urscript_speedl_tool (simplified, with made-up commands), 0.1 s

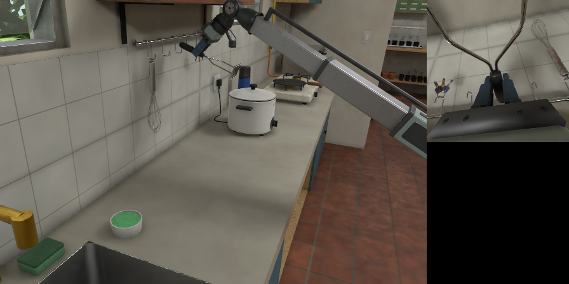R -58 184 1375, -61 75 25, -37 0 -93, 24. Camera 627, 1 38 92, 100 -3 0

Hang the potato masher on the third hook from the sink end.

speedl(in_tool([0.008, 0.005, 0.022, 0.00, 0.00, 0.00]), a=5)
rq_move(255)
